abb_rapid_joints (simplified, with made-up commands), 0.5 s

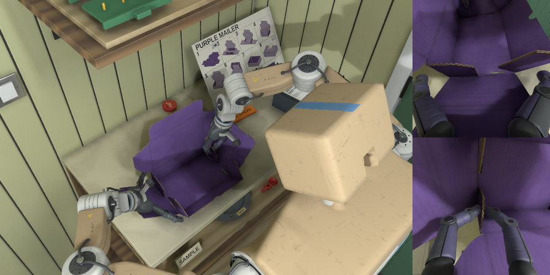R joints 103 13 -116 77 -58 10 69, 504 -132 50, 19 14 -97, 2 99 14, 0, tips 0 -7 144, 0 6 145. L joints 75 34 -88 73 -44 27 127, 477 100 32, 4 -78 -63, -99 4 -12, 126, tips 0 101 126, 0 -102 129. Torso joints 482. Base. Camera -123 451 1053, 50 -45 -74, -67 -75 0
T_ROB_R: MoveAbsJ [103.4,12.6,-115.5,77.0,-58.1,9.6,69.1], v10, fine, tool0;
T_ROB_R: g_MoveTo 0.0;
T_ROB_R: Set_thumb [0.0,-6.9,143.9];
T_ROB_R: Set_index [0.0,6.3,145.3];
T_ROB_L: MoveAbsJ [74.7,33.7,-88.0,72.9,-43.8,27.1,127.4], v10, fine, tool0;
T_ROB_L: g_MoveTo 126.1;
T_ROB_L: Set_thumb [0.0,101.5,126.3];
T_ROB_L: Set_index [0.0,-101.5,129.1];
Set_torso [482.2];
Set_base [0.0,0.0,0.0];

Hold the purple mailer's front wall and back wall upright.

T_ROB_R: MoveAbsJ [102.6,12.3,-115.9,76.5,-57.7,9.6,68.8], v10, fine, tool0;
T_ROB_R: Set_thumb [0.0,5.0,138.6];
T_ROB_R: Set_index [0.0,-15.8,133.5];
T_ROB_L: MoveAbsJ [73.1,30.4,-87.5,72.1,-42.5,24.4,128.5], v60, fine, tool0;
T_ROB_L: Set_thumb [0.0,101.3,126.9];
T_ROB_L: Set_index [0.0,-102.0,129.2];
Set_base [-0.1,0.0,0.0];
